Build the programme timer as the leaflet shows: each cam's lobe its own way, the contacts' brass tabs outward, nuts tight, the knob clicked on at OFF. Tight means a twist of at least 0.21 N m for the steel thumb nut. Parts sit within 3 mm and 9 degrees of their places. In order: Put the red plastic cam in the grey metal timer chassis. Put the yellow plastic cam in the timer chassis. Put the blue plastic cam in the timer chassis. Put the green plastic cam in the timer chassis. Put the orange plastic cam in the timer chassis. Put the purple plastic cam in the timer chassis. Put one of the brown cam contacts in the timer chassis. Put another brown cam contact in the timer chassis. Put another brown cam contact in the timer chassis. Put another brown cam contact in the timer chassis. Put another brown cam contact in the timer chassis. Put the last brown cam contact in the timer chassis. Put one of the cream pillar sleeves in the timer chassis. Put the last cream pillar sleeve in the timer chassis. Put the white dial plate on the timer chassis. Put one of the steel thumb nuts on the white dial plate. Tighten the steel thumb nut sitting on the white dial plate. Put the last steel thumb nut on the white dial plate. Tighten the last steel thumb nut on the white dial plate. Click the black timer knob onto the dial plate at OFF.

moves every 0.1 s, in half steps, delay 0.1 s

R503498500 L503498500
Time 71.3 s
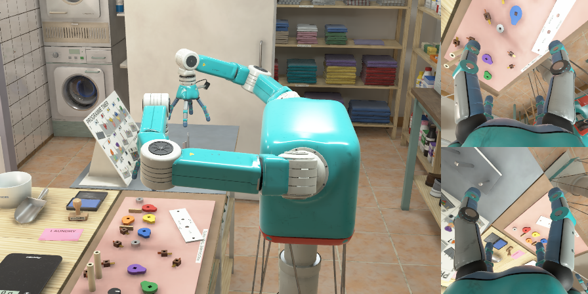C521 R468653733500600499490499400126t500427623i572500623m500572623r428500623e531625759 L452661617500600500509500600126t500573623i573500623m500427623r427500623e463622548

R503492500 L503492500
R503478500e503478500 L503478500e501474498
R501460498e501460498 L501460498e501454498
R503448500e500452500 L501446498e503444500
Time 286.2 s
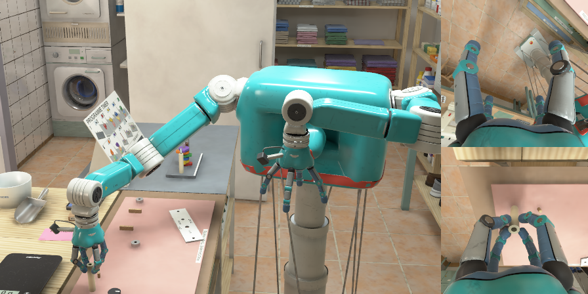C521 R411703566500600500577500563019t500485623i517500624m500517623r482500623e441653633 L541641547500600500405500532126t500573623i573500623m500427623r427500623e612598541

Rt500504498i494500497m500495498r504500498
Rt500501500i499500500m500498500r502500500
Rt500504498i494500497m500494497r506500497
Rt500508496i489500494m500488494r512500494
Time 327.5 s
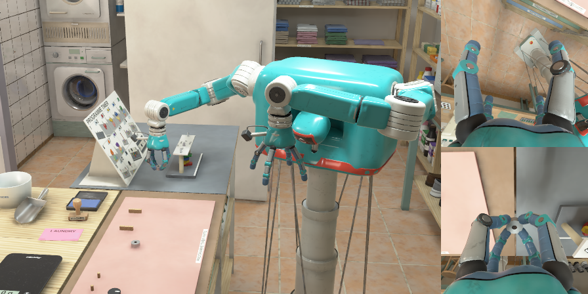C521 R442697729500600500578501563021t500482622i517500622m500517622r483500622e495640778 L535641581500600500414500550126t500573623i573500623m500427623r427500623e603598561

R555446608e611506518
R550452598e594502510
R545460583501498498500e575500504
R533474563e554496501
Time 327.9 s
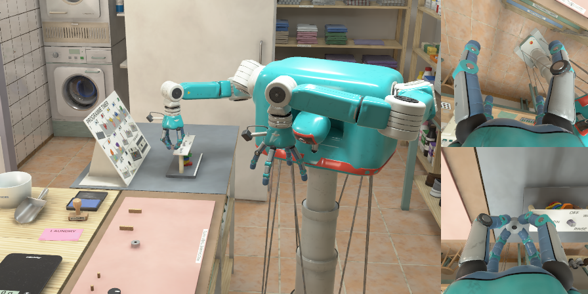C521 R453685751500600499578501563021t500482622i517500622m500517622r483500622e519639783 L535641581500600500414500550126t500573623i573500623m500427623r427500623e603598561

R522486542
R509494521
R503498505
R500500500
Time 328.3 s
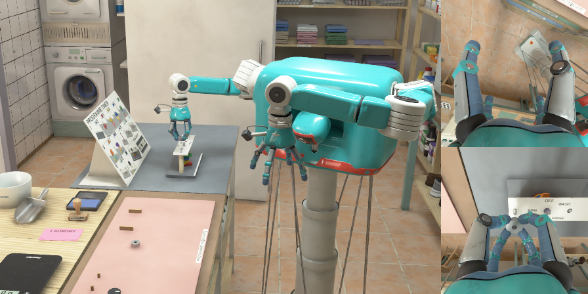C521 R459682761500600499577500563021t500482622i517500622m500517622r483500622e527638783 L535641581500600500414500550126t500573623i573500623m500427623r427500623e603598561

hold
hold
hold
hold
hold
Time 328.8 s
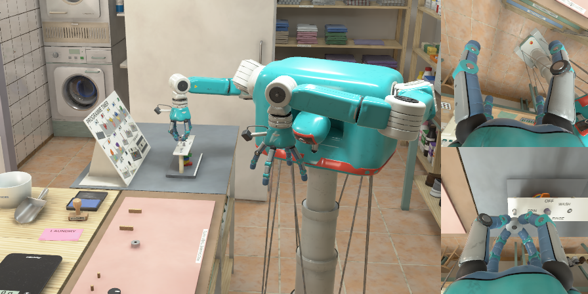C521 R459682761500600500577500563021t500482622i517500622m500517622r483500622e527638783 L535641581500600500414500550126t500573623i573500623m500427623r427500623e603598561

hold
R500498500
hold
hold
hold
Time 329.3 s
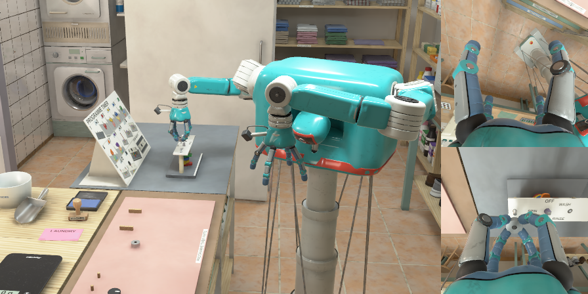C521 R459683761500600500577500563021t500482622i517500622m500517622r483500622e527638783 L535641581500600500414500550126t500573623i573500623m500427623r427500623e603598561

R500520500
R500542500
R502536501
R502520501
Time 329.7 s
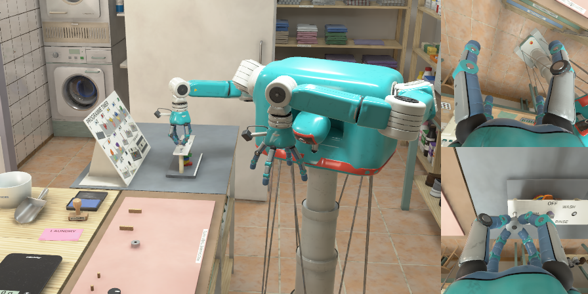C521 R459687761500600500577500563021t500482622i517500622m500517622r483500622e527640782 L535641581500600500414500550126t500573623i573500623m500427623r427500623e603598561

R500512500e504518493
R500508500e502524489
R500510500e503526487
R498514499t500516491i477499487m500476485r525499485e503526487
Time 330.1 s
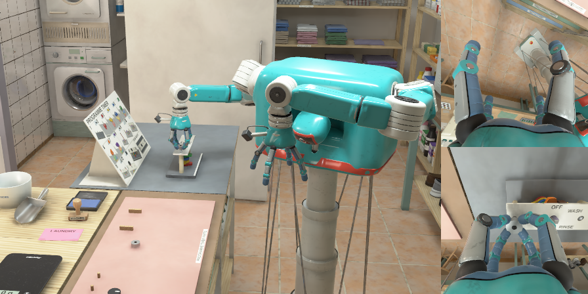C521 R459691761500600500577500563021t500482622i517500621m500517622r483500622e528644781 L535641581500600500414500550126t500573623i573500623m500427623r427500623e603598561

hold
R498500499
hold
hold
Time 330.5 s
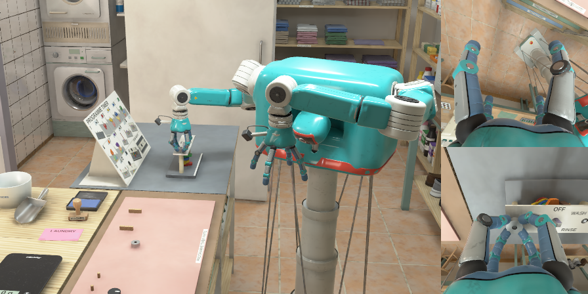C521 R459694761500600500577500563021t500483622i517500622m500517622r483500622e529647779 L535641581500600500414500550126t500573623i573500623m500427623r427500623e603598561

R498496499502528501500
R498496499502558501500
R497496500499582502500
R497496500499600502500e498546472
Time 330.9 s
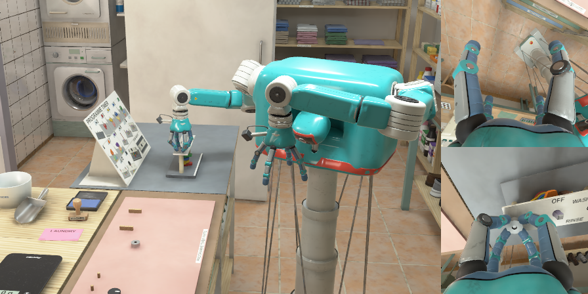C521 R459694761500600501589500546021t500483622i517500622m500517622r483500622e529649778 L535641581500600500414500550126t500573623i573500623m500427623r427500623e603598561

R497496500499608502500
R498496499500610500500e496522486
R498496499500610500500e499498502
R498496499499610502500e498500499
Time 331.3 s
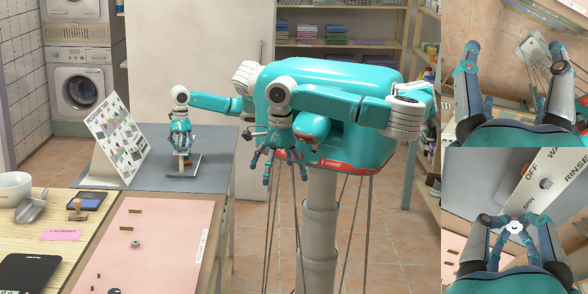C521 R459694761500600500592500462021t500483622i517500622m500517622r483500622e529657773 L535641581500600500414500550126t500573623i573500623m500427623r427500623e603598561

R500496500499608502500e500504497
R498496499500608500500e499498502
R498496499498610499500e499494504
R498496499499610502500e500504497
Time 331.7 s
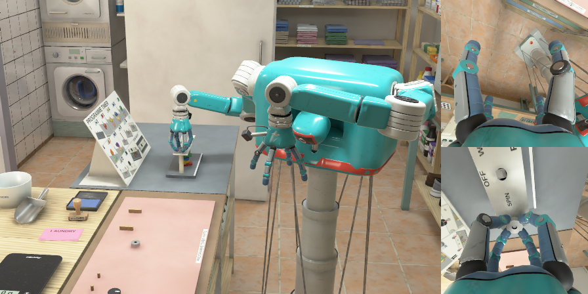C521 R459694761500600501535500406021t500483622i518500622m500517622r483500622e529657773 L535641581500600500414500550126t500573623i573500623m500427623r427500623e603598561

R498496499499608502500e500506497
R498496499499608502500e499500502
R498496499497608500500e498506496
R498496499497604500500t500512494i481499490m500481489r519499489
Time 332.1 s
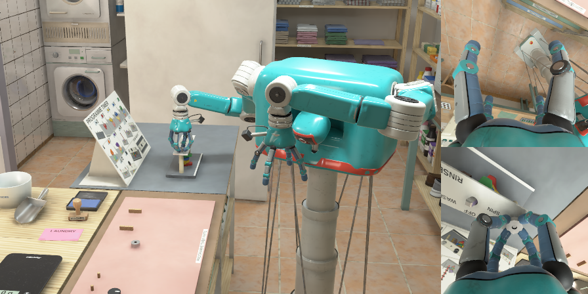C521 R459694761500600500456500410021t500482622i517500622m500517622r483500622e529657773 L535641581500600500414500550126t500573623i573500623m500427623r427500623e603598561

R498496499500590500500t500504498i493500497m500493497r507500497
R498496499500566500500t500499500i501500500m500501500r499500500
R498494499500512500500t500498500i502500500m500502500r498500500
R498492499500456500500t500497500i503500500m500503500r497500500
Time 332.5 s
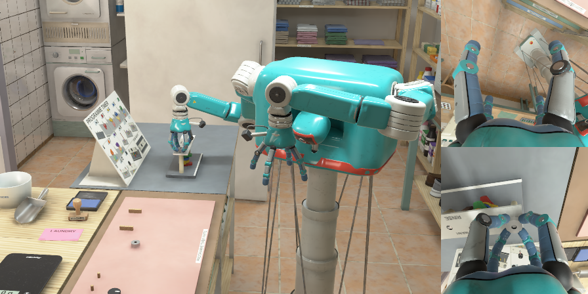C521 R459694761500600500415500448024t500480622i519500622m500518622r481500622e528662769 L535641581500600500414500550126t500573623i573500623m500427623r427500623e603598561

R500494500500416500500t500497500i503500500m500504500
R502496501500396500500m500503500r498500500
R502498501500390500500
R502498501500388500500t500499500i503500500m500503500r497500500
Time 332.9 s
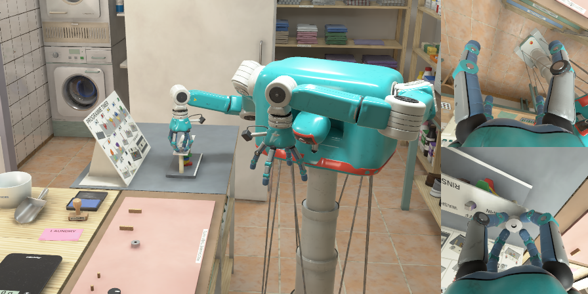C521 R459693761500600500463500407031t500477622i522500622m500521622r479500622e528655774 L535641581500600500414500550126t500573623i573500623m500427623r427500623e603598561

R500496500500388500500t500498501m500503501r497500501
R500496500500388500500i503500501m500503501r497500501e499458523
R502498501500388500500e501484508
R502498501502386501500t500499500e502496501
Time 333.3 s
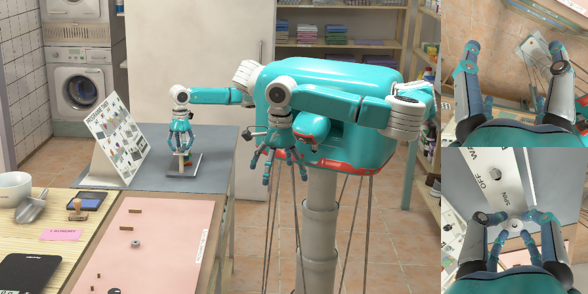C521 R459693761500600500545500411035t500475623i524500623m500524623r476500623e528645780 L535641581500600500414500550126t500573623i573500623m500427623r427500623e603598561

R500496500502386501500m500501500r499500500e502498501
R500496500500388500500e500500500
R500498500500388500500e500500500
R502498501502386501500e501502498
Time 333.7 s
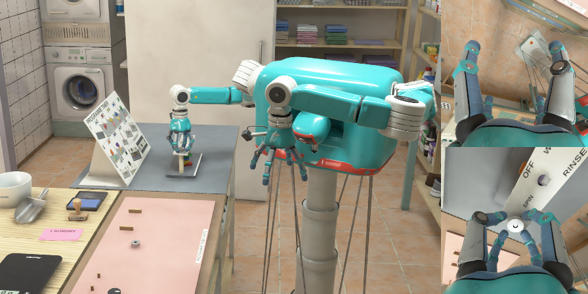C521 R459693761500600500593500464037t500475623i525500623m500525623r475500623e528645780 L535641581500600500414500550126t500573623i573500623m500427623r427500623e603598561

R502496501502386501500e501502498
R500496500500388500500e500500500
R500496500501388498500e498502499
R500498500500386500500e500502500
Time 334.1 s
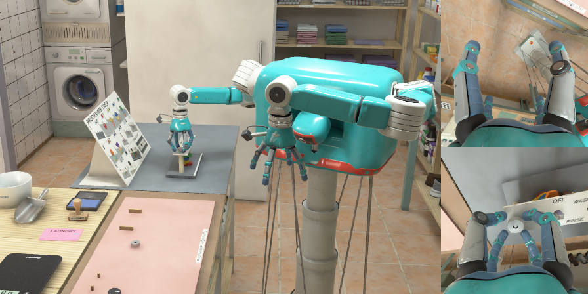C521 R459693761500600500583500556037t500475623i525500623m500525623r475500623e529645780 L535641581500600500414500550126t500573623i573500623m500427623r427500623e603598561

R502498501500386500500e500502500
R502496501502388501500e501502498
R500496500502388501500e500494503
R499498502500388500500e500498500
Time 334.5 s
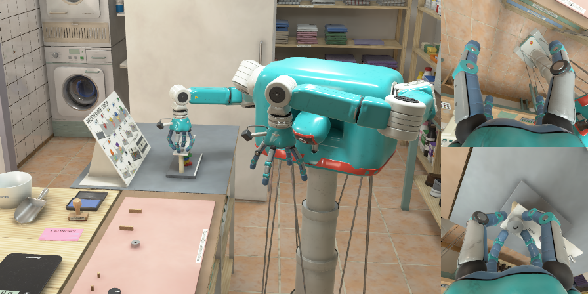C521 R459693761500600500513500599037t500475623i525500623m500525623r475500623e529645780 L535641581500600500414500550126t500573623i573500623m500427623r427500623e603598561

R500498500501386498500e499496502
R500498500500386500500e500500500
R502496501500388500500e500508497
R502496501500388500500e502498501
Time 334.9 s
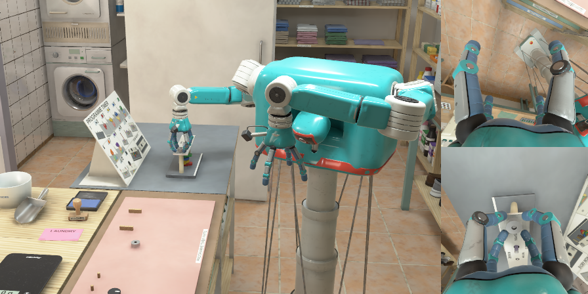C521 R459693761500600500434500575037t500475623i525500623m500525623r475500623e528644780 L535641581500600500414500550126t500573623i573500623m500427623r427500623e603598561

R500498500502386501500e499478510
R500498500502390501500t500504500i496500500m500497500r504500500e498486506
R502496501501406498500t500505500i495500500m500496500r505500500e497494503
R500496500500428500500t500505500i495500500
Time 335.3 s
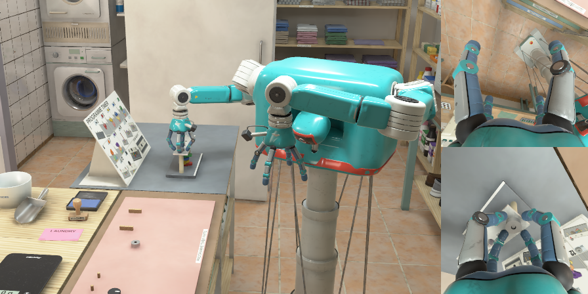C521 R459693761500600500400500503035t500476623i524500623m500524623r476500623e529643781 L535641581500600500414500550126t500573623i573500623m500427623r427500623e603598561

R500498500500460500500t500505500i495500500m500496500r505500500
R502498501500486500500t500503500m500496500
Rt500508496i488500494m500488495r513500494
Rt500513493i482500490m500482491r519500490
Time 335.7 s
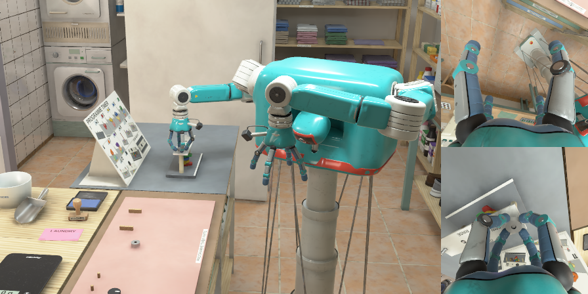C521 R459693761500600500403500477025t500481623i519500623m500520623r480500623e528640782 L535641581500600500414500550126t500573623i573500623m500427623r427500623e603598561

R500496500500506500500t500509495i487500493m500489494r514500493
R500496500500528500500t500509496m500489495r514500493
R500496500500556500500t500510495i486500493m500487494r516500492
R500494500500586500500e502536483
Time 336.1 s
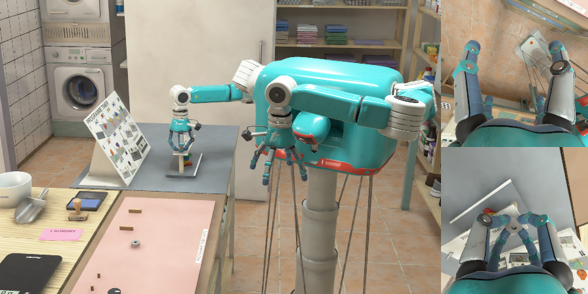C521 R459693761500600500400500492022t500482622i517500622m500518622r481500622e528641782 L535641581500600500414500550126t500573623i573500623m500427623r427500623e603598561

R500494500500604500500
R500494500499612502500e501548474
R500494500499614502500
R500494500500614500500e495548469
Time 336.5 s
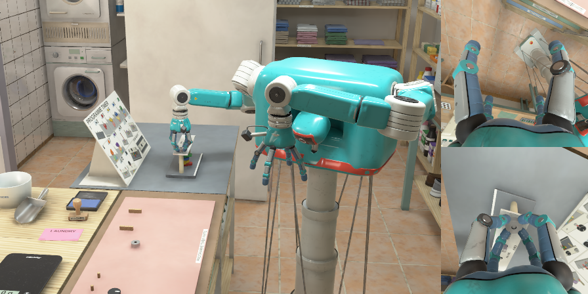C521 R459694761500600500423500564022t500482622i517500622m500518622r481500622e529650778 L535641581500600500414500550126t500573623i573500623m500427623r427500623e603598561

R500494500500614500500m500487493e496528480
R500494500499614502500e498510493
R500494500499614502500e498506496
R498494499499614502500e498502499
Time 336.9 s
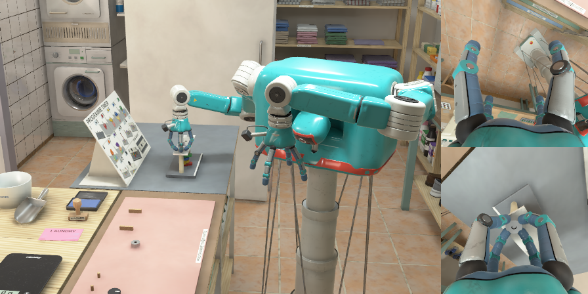C521 R459694761500600500498500600022t500482622i517500622m500518622r481500622e528656773 L535641581500600500414500550126t500573623i573500623m500427623r427500623e603598561

R500494497500614500500t500511495i485500492m500486493r518500491e499492504
R500494497500614500500t500512494i483500491m500483491r520500489e499494504
R498494499499614502500t500514492i480500488m500481489r522500487e498502499
R500494497499614502500i479500488m500480488r523500486e500502500
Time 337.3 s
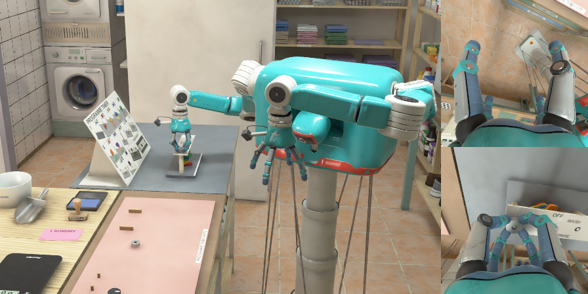C521 R459694762500600501574499567022t500483622i517500622m500518622r482500622e528656774 L535641581500600500414500550126t500573623i573500623m500427623r427500623e603598561

R500494497499614502500i480500488m500480489r522500487e499498502
R498494499499614502500i479500488r522500487e498502499
R498494499499614502500t500515492i478500487m500479488r523500486e497500500
R497494497499614502500r524500486e497494503
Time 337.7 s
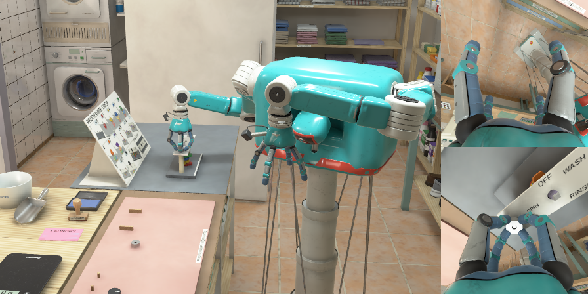C521 R459694762500600500599500487021t500483622i517500622m500518621r482500622e529657773 L535641581500600500414500550126t500573623i573500623m500427623r427500623e603598561

R497494497499612502500e497494503
R497494497499612502500e496502499
R497494497499614502500r523500486e496502499
R497494497499614502500e496498502
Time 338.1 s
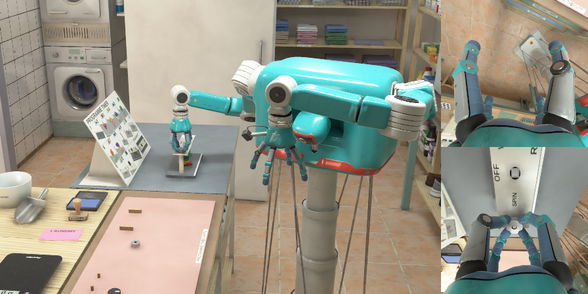C521 R459694761500600500556500417021t500483622i517500622m500518621r482500622e529657773 L535641581500600500414500550126t500573623i573500623m500427623r427500623e603598561

R497494497499614502500e496500499
R497494497499614502500e496500499
R496494499499614502500e497496503
R496494499499614502500
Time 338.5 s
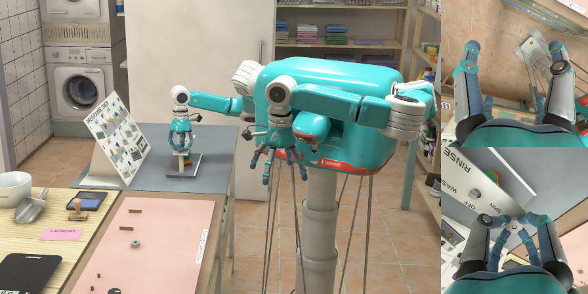C521 R459694761500600500474500403021t500483622i517500622m500517621r482500622e529657773 L535641581500600500414500550126t500573623i573500623m500427623r427500623e603598561

R496494499499610502500t500512494i483500491m500485492r517500491
R497494500499594502500t500504499i494500498m500495498r506500498
R497494500500568500500t500499500i501500500m500501500r499500500
R497494500500514500500t500498500i502500500m500502500r498500500
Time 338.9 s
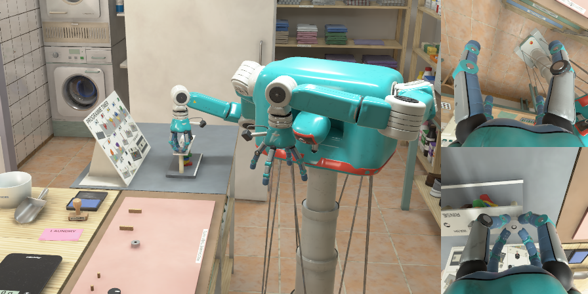C521 R459694761500600500415500447023t500482623i518500622m500518622r481500623e528663769 L535641581500600500414500550126t500573623i573500623m500427623r427500623e603598561

R497496500500458500500t500497499i503500499m500503499r497500499
R499496502500418500500t500497499i503500499m500504500r497500499
R500496500500396500500i503500500m500503500r497500500
R502498501500388500500
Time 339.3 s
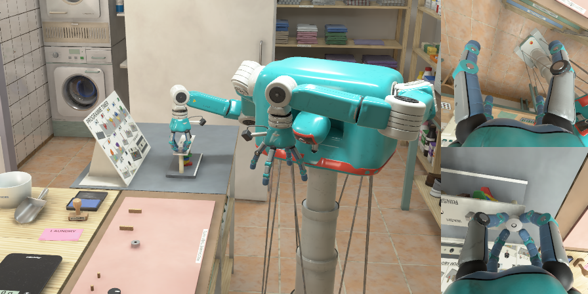C521 R459693761500600500440500420030t500478622i521500622m500521621r478500622e528660771 L535641581500600500414500550126t500573623i573500623m500427623r427500623e603598561

R503498500500388500500
R503498500500388500500t500499501i502500501m500502501r498500501
R502498501500388500500t500498501i503500501m500503502
R500498500500388500500r498500501e500470516
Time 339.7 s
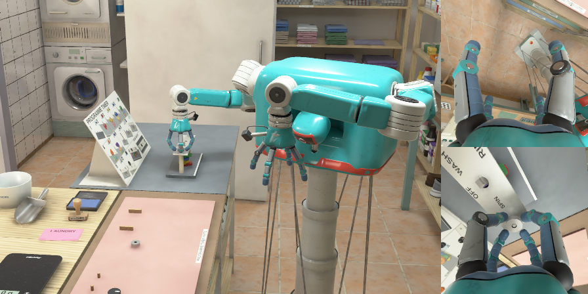C521 R459693761500600500520500402033t500476623i523500623m500523622r476500622e529649778 L535641581500600500414500550126t500573623i573500623m500427623r427500623e603598561

R500496500500386500500e500490506
R500496500502386501500t500499500m500501500e501504498
R502496501502388501500i501500500m500501500r499500500e501502498
R502498501500388500500e500500500
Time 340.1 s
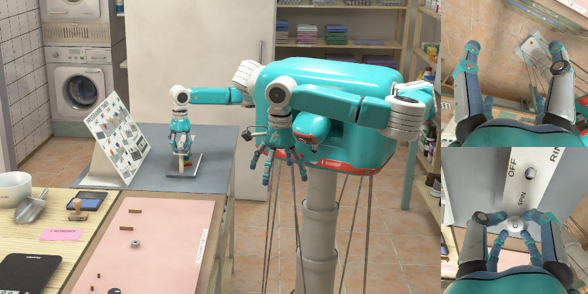C521 R459693761500600500587500450037t500475623i525500623m500525623r475500623e528645780 L535641581500600500414500550126t500573623i573500623m500427623r427500623e603598561

R502498501500386500500e500500500
R500496500500386500500e500500500
R500496500502388501500e500502497
R500498500502388501500e501502498
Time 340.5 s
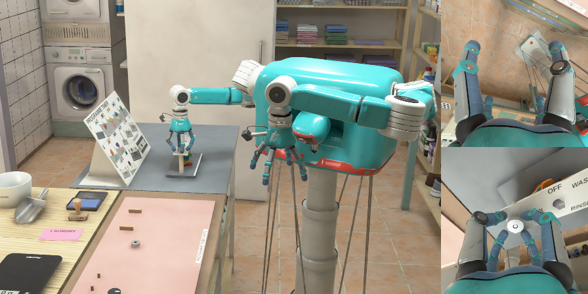C521 R459693761500600500595500532037t500474623i526500623m500525623r475500623e529645780 L535641581500600500414500550126t500573623i573500623m500427623r427500623e603598561

R502498501500388500500e499498502
R500496500500386500500e499498502
R499496502500386500500e497494503
R500496500500388500500e500500500
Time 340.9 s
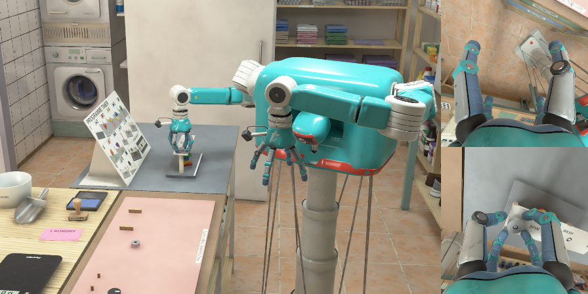C521 R459693761500600500538500592037t500474623i526500623m500525623r475500623e529645780 L535641581500600500414500550126t500573623i573500623m500427623r427500623e603598561

R502498501502388501500e501506496
R500498500502386501500e500500500
R500496500501386498500e498504499
R502496501501388498500e499496502
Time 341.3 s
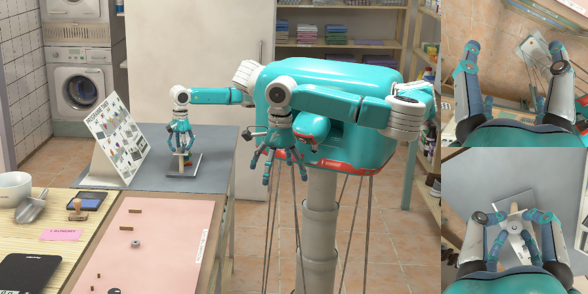C521 R459693761500600500456500590037t500474623i526500623m500525623r475500623e529645780 L535641581500600500414500550126t500573623i573500623m500427623r427500623e603598561

R502498501500388500500e502496501
R502498501500386500500e499484507
R500498500500390500500t500504500i496500500m500496500r504500500e498482509
R500496500500406500500t500505500i495500500m500495500r505500500
